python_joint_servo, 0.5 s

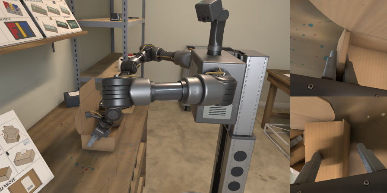R joints 92 39 -106 111 -34 -11 -29, 560 -102 911, 35 57 -75, 20 -82 -53, 72. L joints 94 24 -113 106 -62 -34 -13, 597 163 856, 54 -2 -84, -4 -100 0, 9. Torso joints 693. Base. Camera 292 1072 1437, 6 -94 -35, -100 -7 3
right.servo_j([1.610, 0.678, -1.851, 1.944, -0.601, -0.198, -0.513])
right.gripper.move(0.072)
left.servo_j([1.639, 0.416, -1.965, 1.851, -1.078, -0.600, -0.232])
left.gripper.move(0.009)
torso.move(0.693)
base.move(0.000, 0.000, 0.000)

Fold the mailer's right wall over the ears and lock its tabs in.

right.servo_j([1.591, 0.520, -1.850, 1.892, -0.644, -0.343, -0.452])
left.servo_j([1.608, 0.416, -1.980, 1.842, -1.041, -0.661, -0.247])
left.gripper.move(0.004)
torso.move(0.692)
